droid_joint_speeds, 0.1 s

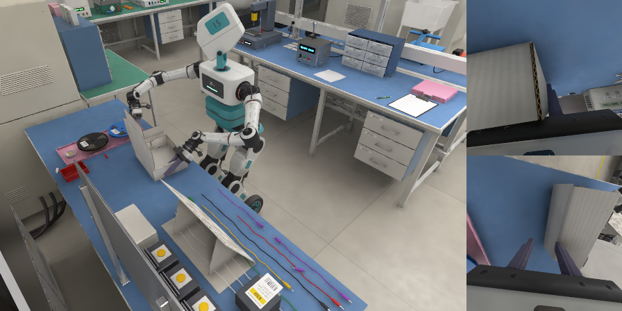R joints 69 47 -68 87 98 -57 41, 589 -140 873, 30 61 -73, 7 75 65, 57. L joints 72 47 -96 111 14 -58 84, 607 170 826, 82 -9 -57, 11 99 0, 14. Torso joints 294. Base. Camera 1125 1333 1909, -51 -60 -62, -76 65 0

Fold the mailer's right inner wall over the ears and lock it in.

[0.23, -0.13, -0.48, 0.59, -1.25, 0.64, 1.46, 0.56, -0.01, 0.00, 0.00, -0.01, -0.02, 0.01, 0.01, 0.90, 0.006, 0.000, 0.000, 0.00]
